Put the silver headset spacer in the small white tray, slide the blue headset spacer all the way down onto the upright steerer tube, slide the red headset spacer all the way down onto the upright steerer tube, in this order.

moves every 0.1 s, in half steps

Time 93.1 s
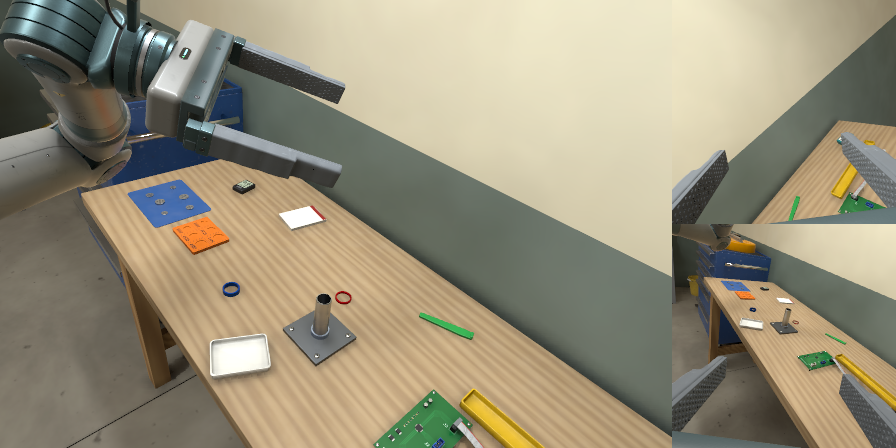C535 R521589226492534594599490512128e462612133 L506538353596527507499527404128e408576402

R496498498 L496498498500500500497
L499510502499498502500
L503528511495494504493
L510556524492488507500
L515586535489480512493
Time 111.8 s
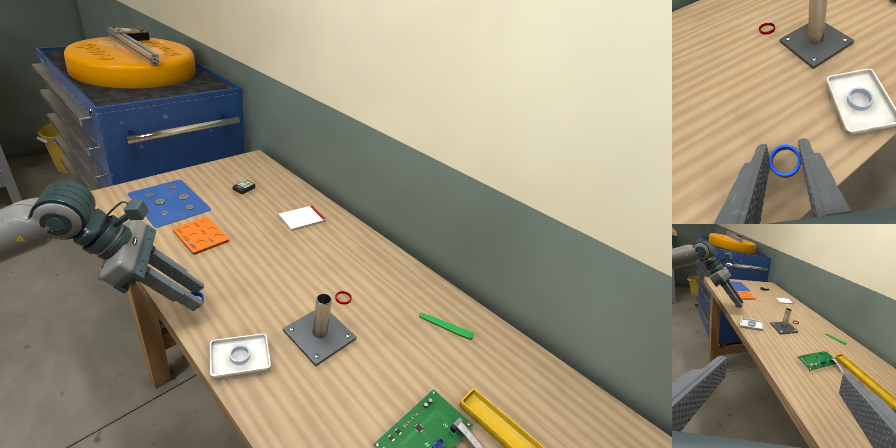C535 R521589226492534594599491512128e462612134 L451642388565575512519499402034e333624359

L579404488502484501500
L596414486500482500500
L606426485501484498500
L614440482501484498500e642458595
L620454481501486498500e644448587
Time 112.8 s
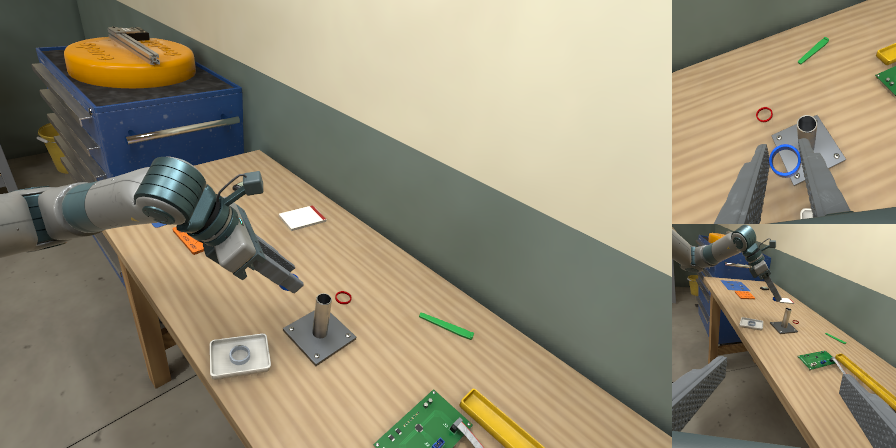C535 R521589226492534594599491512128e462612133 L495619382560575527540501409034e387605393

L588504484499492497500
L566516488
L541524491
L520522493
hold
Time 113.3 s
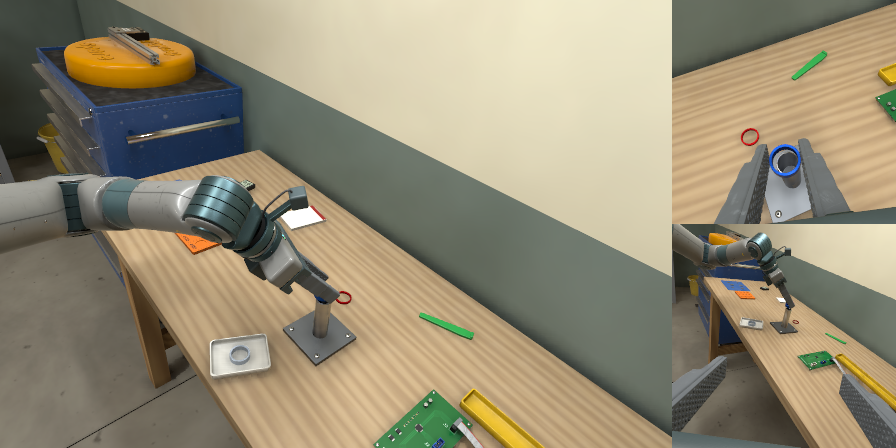C535 R521589226492534594599491512128e462612133 L511622380559575530545500411034e399600395

L502504496500500500500
hold
L498498499
hold
hold
hold
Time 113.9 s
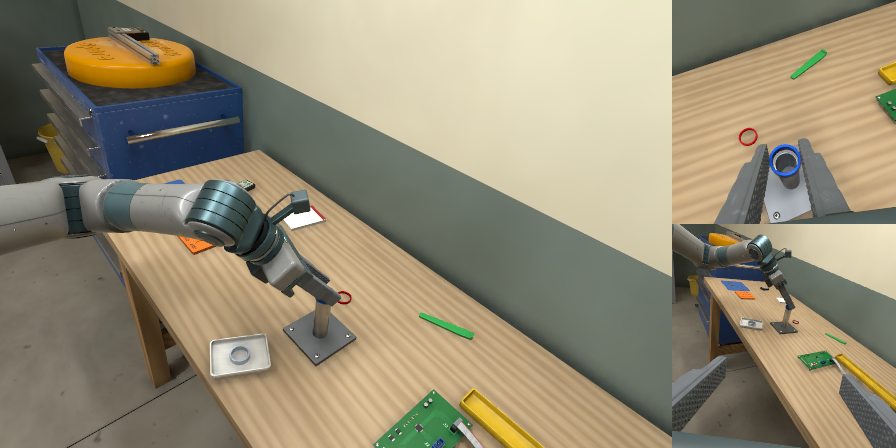C535 R521589226492534594599491512128e462612133 L511623379559575530545500411034e399600395

L496496498
hold
L496496498
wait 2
L496502498
L496506498
L496508498
L496510498
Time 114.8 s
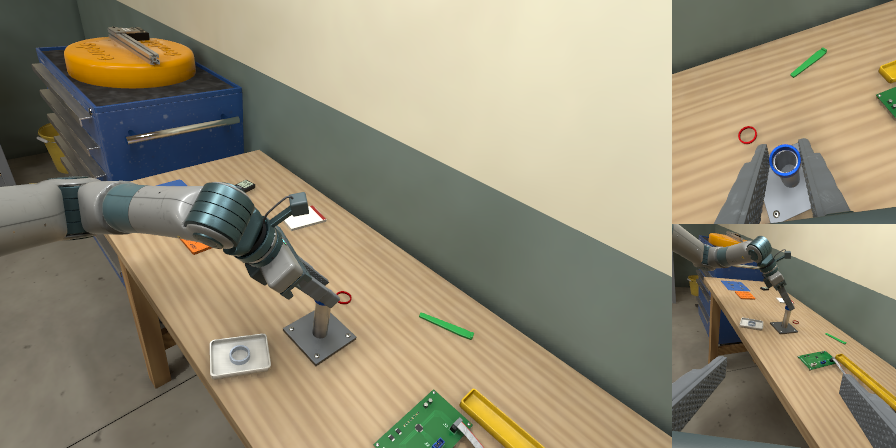C535 R521589226492534594599491512128e462612133 L511624379559575530545500411034e399601395

L496516498
L496526498
L496540498
L496548498
L495554497
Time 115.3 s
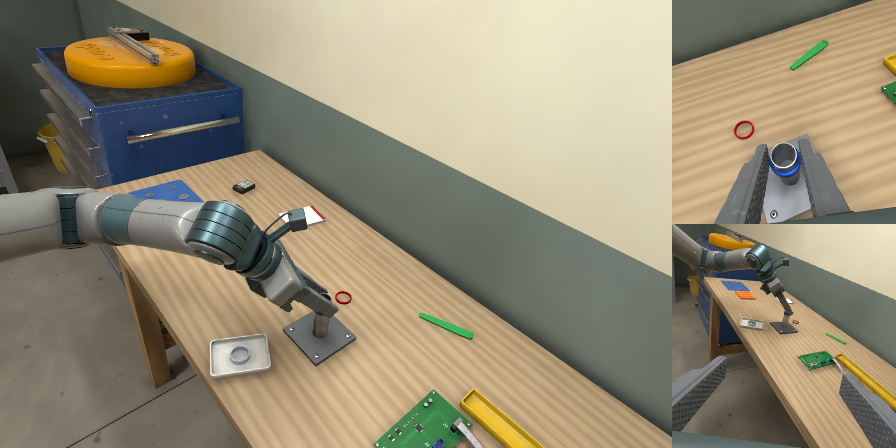C535 R521589226492534594599491512128e462612133 L511631379559575530545500411034e397605393

L496554498e489524487
L496556498e489522487
L496556498e488526484
L496550498e492524486
L495542497e495520488
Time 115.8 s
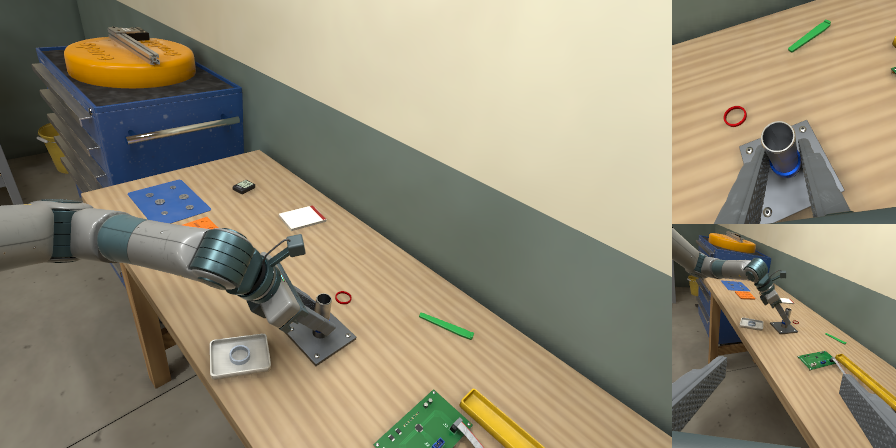C535 R521589226492534594599491512128e462612133 L511642379559575530545500411034e394610390

L496532498e496516491
L496520498500500500516e499512493
Le502506496
hold
L498498499
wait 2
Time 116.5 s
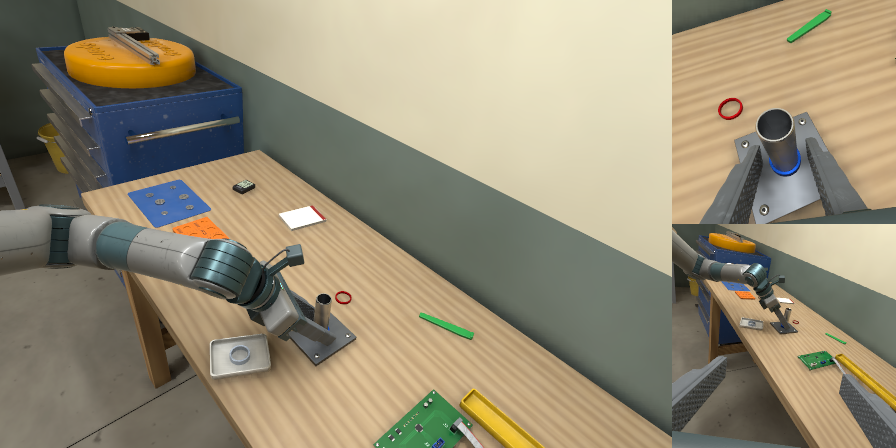C535 R521589226492534594599491512128e462612133 L511647379559575529545500411050e393612389

hold
hold
hold
L501496498
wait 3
L486484492500500500506
L474468488500500500514
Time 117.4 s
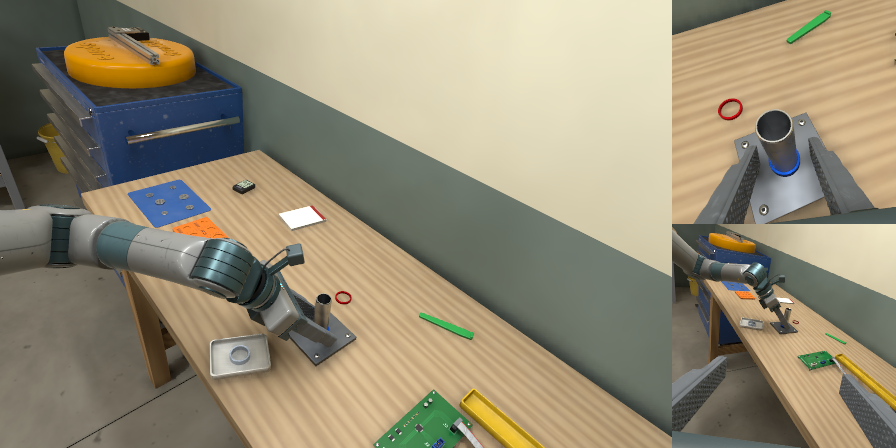C535 R521589226492534594599491512128e462612133 L510646379559575529545500411064e393612389

L459442480499498502500
L452422476497498505500
L457404483491498516500
L470400497486496526500e554408543
L492410519481496535500
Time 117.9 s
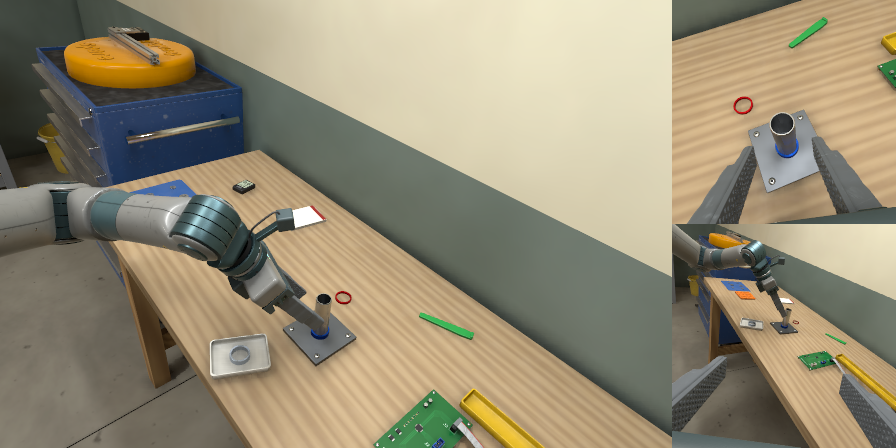C535 R521589226492534594599491512128e462612133 L503630376551582526546499411064e394603394

L509430534479496539500
L522452544481496535500e573382533
L525470546483496532500e562394524
L526480548486496526500e561428510
L530490553484496525500
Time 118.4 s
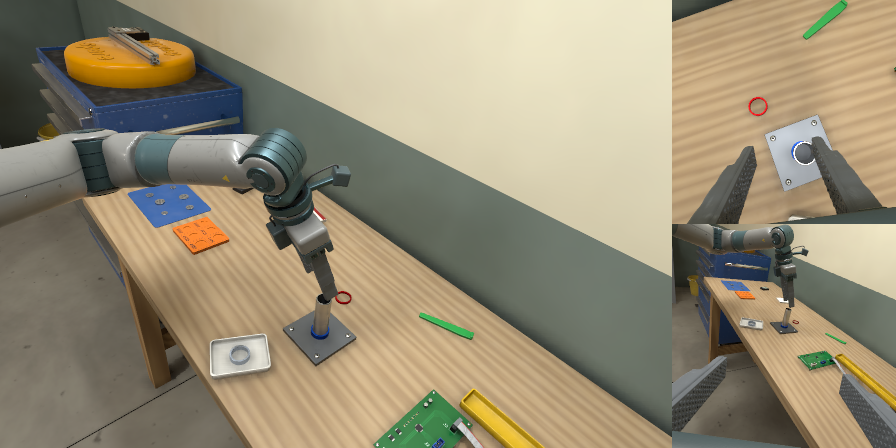C535 R521589226492534594599491512128e462612133 L507623384531594517549500413064e409581400

L534498555484496525500
L540506556484496525500
L545518559485496528500
L550532563484496530500
L546554554487498529500e612512449
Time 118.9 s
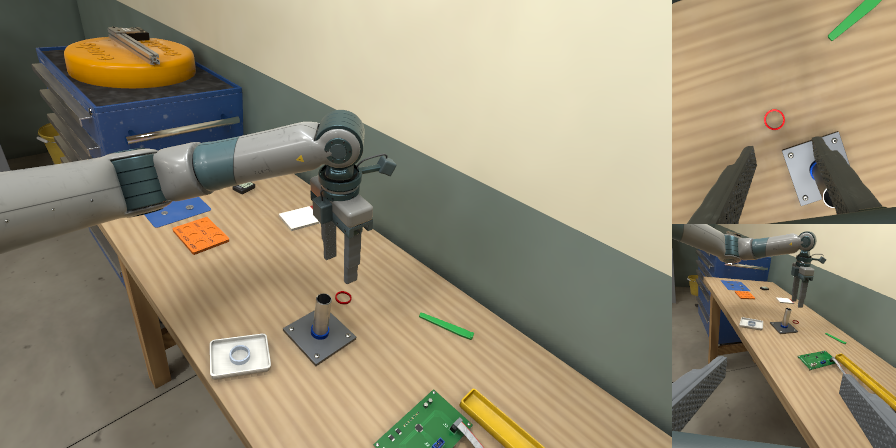C535 R521589226492534594599491512128e462612133 L517626399509600504552499415064e428585394

L535572544489498524500e587506456
L520574527e556508471
L508564515499498506500
L502542505
hold
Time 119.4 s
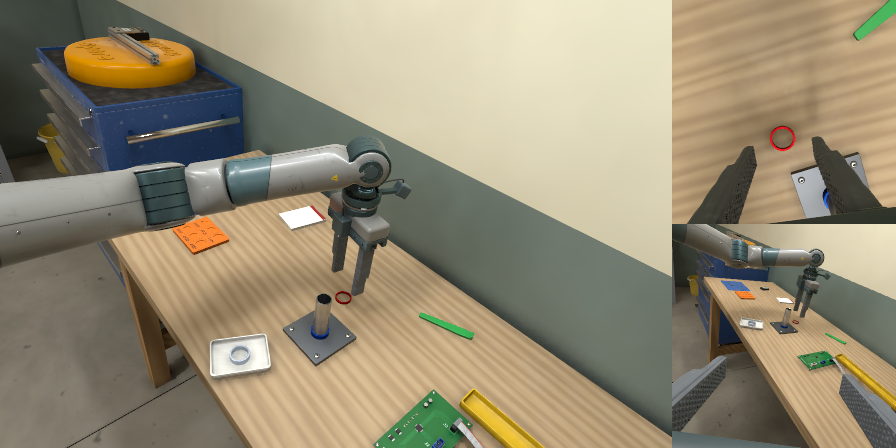C535 R521589226492534594599491512128e462612133 L521638403499600499553500415064e439587388

L498508499
hold
hold
hold
L498514499500500500493
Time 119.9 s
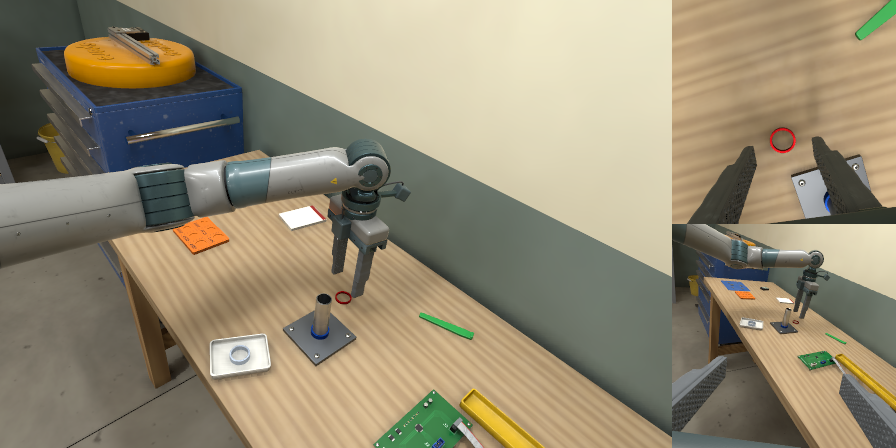C535 R521589226492534594599491512128e462612133 L521640403500600500553500415064e438587388

L496530500500500500486
L496546500
L496548500500500500497
L498542499
L496532498
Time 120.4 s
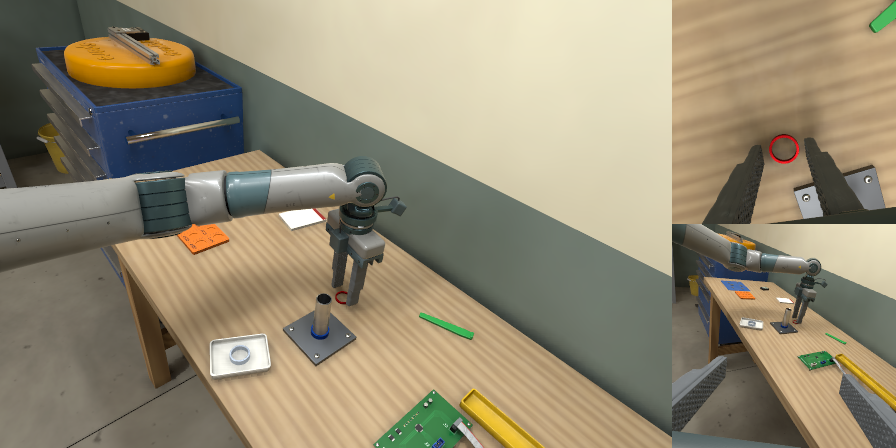C535 R521589226492534594599491512128e462612133 L521649404499600500553500415047e438590387

L498520499
hold
L499500497
L497496496501500498460
L497496496501500498460
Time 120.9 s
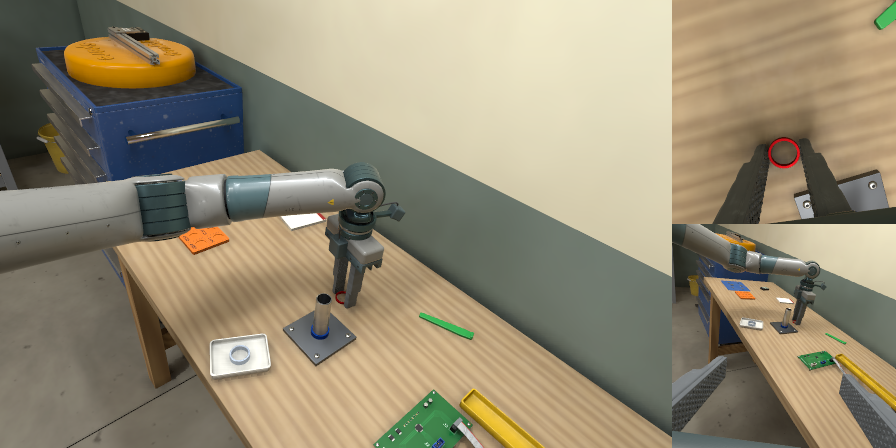C535 R521589226492534594599491512128e462612133 L521651404500600500553500415035e438591387

L498496499501500498465
hold
hold
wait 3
L497478496
L496458495
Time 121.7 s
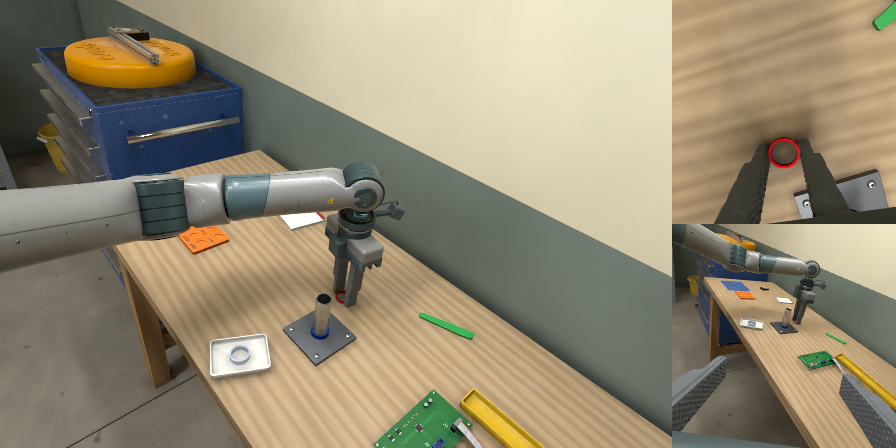C535 R521589226492534594599491512128e462612133 L521650404500600500553500415034e437591387

L492426486
L487402477
L482386463e497452519
L475386450e491436525
L466398429499498502500e478430529
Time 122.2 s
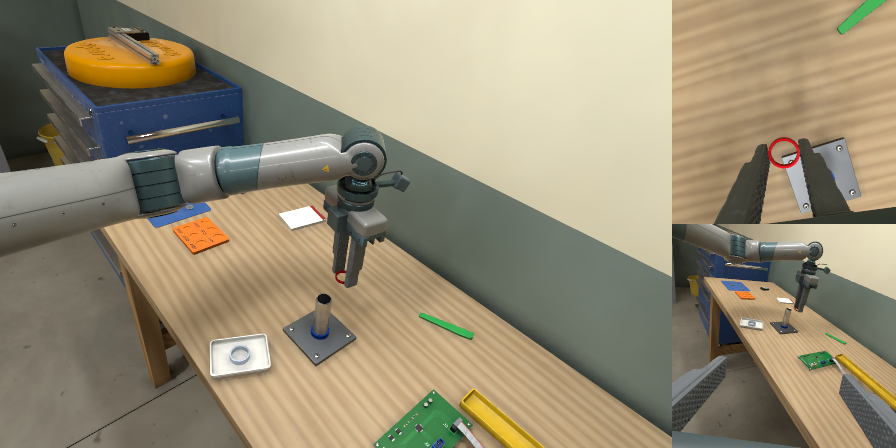C535 R521589226492534594599491512128e462612133 L518630397501600501553501415034e435583391

L455418412e475446525
L451448401e473466520
L452476404e477488513
L463506425
L476524453
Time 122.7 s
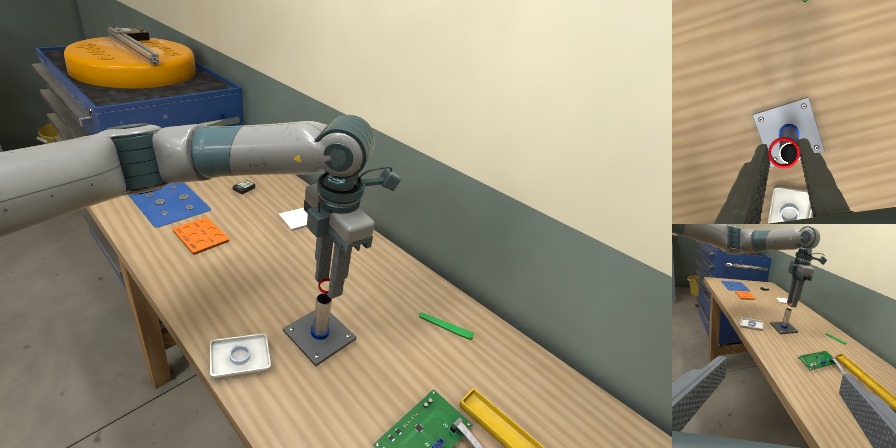C535 R521589226492534594599491512128e462612133 L510622381501600501553501415034e429575396

L488522475
hold
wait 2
L496498498
hold
L498500499
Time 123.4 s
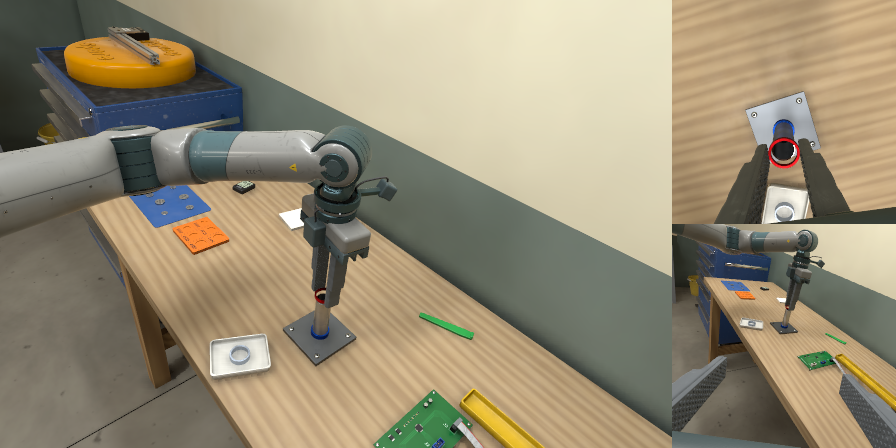C535 R521589226492534594599491512128e462612133 L509625378500600500554500416034e428576396

L498504499
L498508499
L498510499
L498514499
L496518498
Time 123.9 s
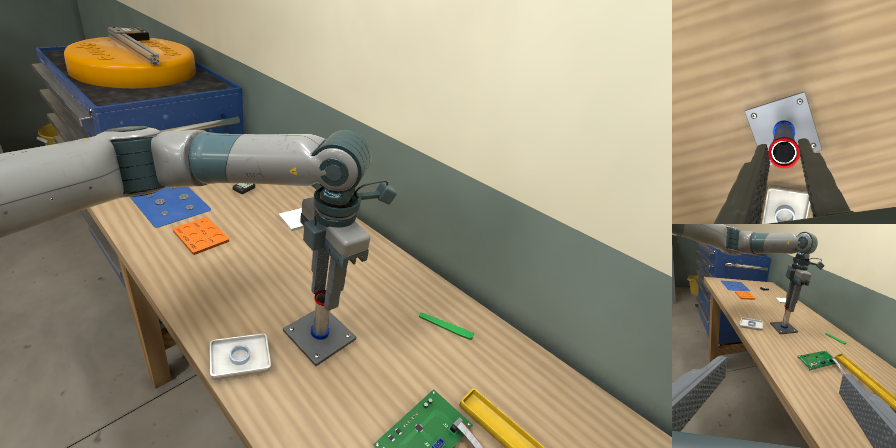C535 R521589226492534594599491512128e462612133 L509627378500600500553500416034e427576396

L497524496
L497528496
L497534496
L497536496
L497538496
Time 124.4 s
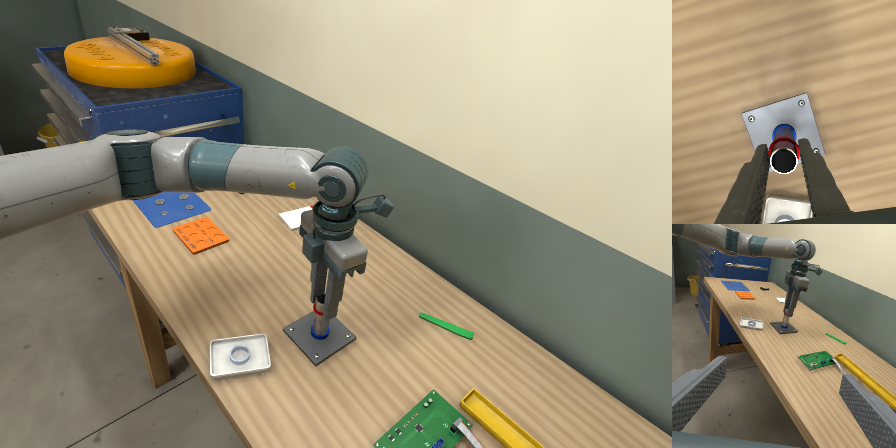C535 R521589226492534594599491512128e462612133 L509633378500600501554501416034e427578396

L497538496
L497538496
L497538496
L497536496
L497534496
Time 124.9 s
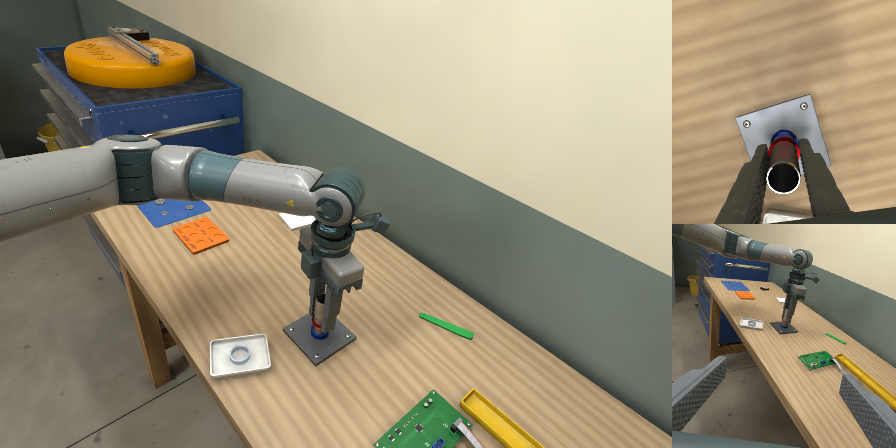C535 R521589226492534594599491512128e462612133 L509642378500600501553501415034e426580396

L497528496
L496520498
L498514499500498500500
hold
hold
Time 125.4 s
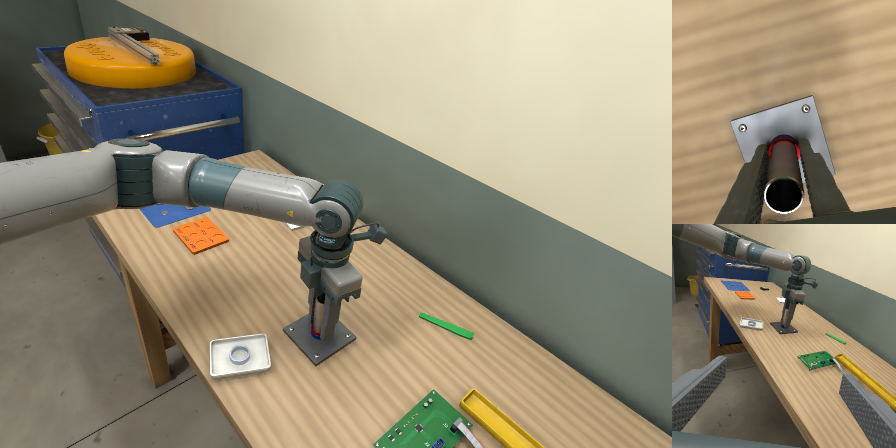C535 R521589226492534594599491512128e462612133 L509647378500600500554500416034e426582395

hold
L499498497500500500516
hold
hold
hold
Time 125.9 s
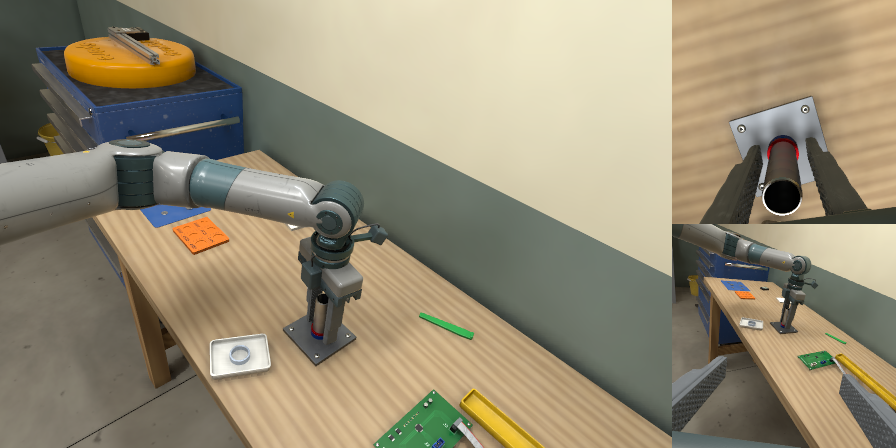C535 R521589226492534594599491512128e462612133 L509647378500600500554500416050e426582395

L493490496502500496503
L488480493505500491500
L481464490511500483506
L475448484517500473500
L466436479523500467506
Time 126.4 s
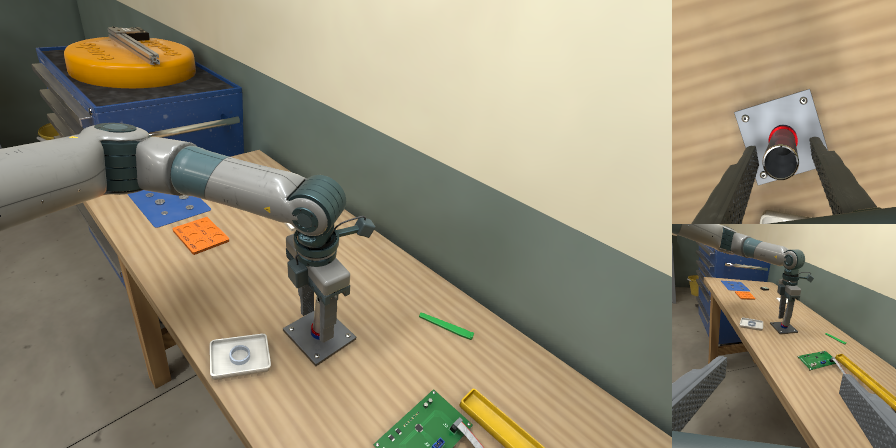C535 R521589226492534594599491512128e462612133 L507643377508600506554501416059e420577398

L461426475523500462500
L460422474524500461507
L458422473524500461500
L459424471524502461506
L459428471523502462500
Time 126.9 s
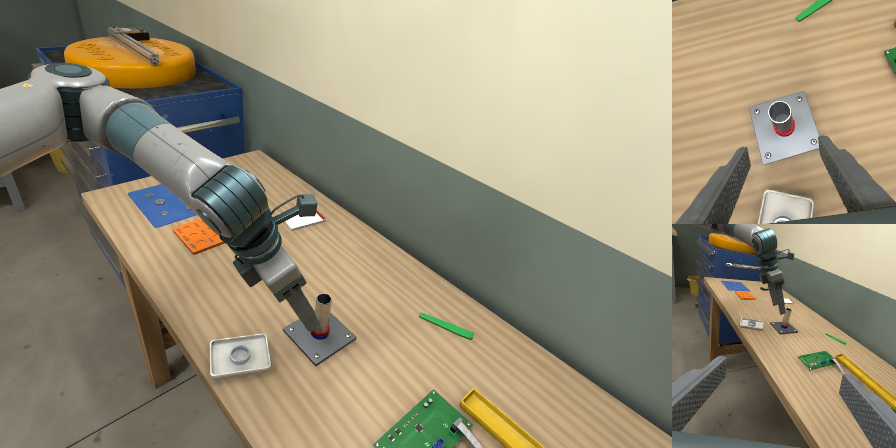C535 R521589226492534594599491512128e462612133 L499627372535591523554500416078e405558404

L464436474521502466500
L470448479516500475500
L480464487510500482500
L490480493505500491500
L495492497502500496503
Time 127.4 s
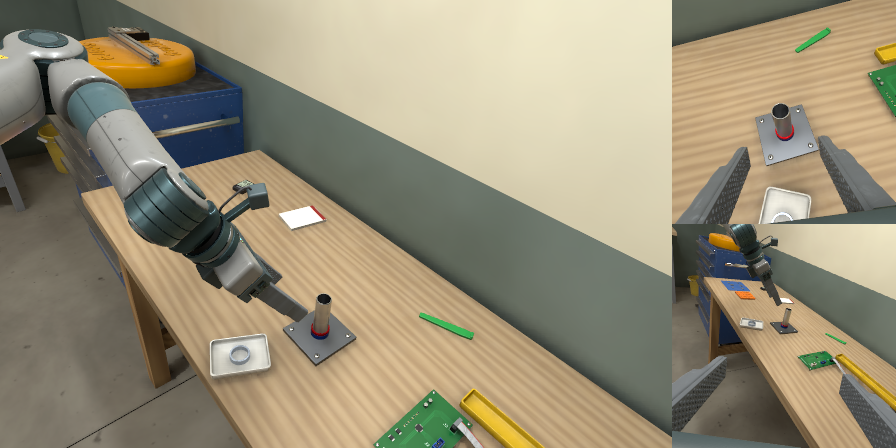C535 R521589226492534594599491512128e462612133 L494618369551580532554500416078e399548404

hold
hold
hold
hold
hold
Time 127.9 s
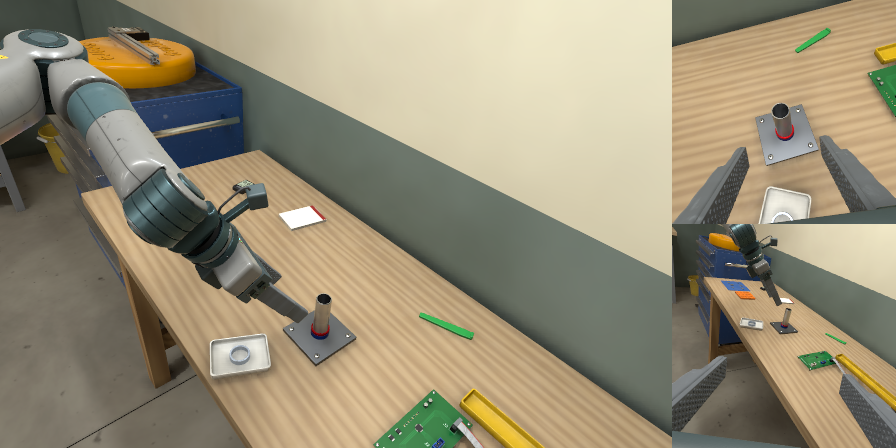C535 R521589226492534594599491512128e462612133 L494618369551580532554500416081e399548404

hold
hold
hold
hold
hold
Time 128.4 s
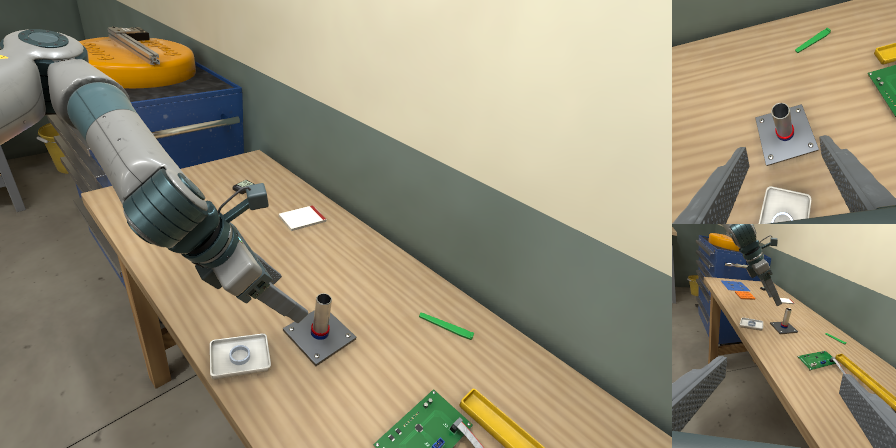C535 R521589226492534594599491512128e462612133 L494618369551580532554500416081e399548404

done
